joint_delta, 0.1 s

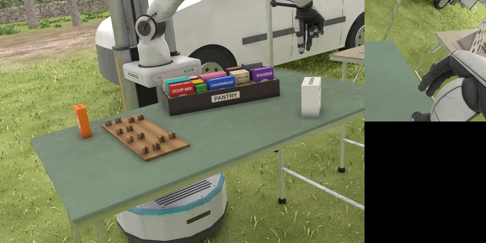R joints -35 46 65 16 83 -122, 530 498 168, -1 -1 -100, -49 87 0, 45, tips 21 34 176, 34 100 178, 9 100 178, -14 57 94, -30 56 84. Torso joints 516. Base. Camera 1697 -749 491, -83 43 -34, 50 86 -12

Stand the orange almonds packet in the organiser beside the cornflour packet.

R542475543549400594502t500499500i500500500m500501500r500500501l500500500 B500500500
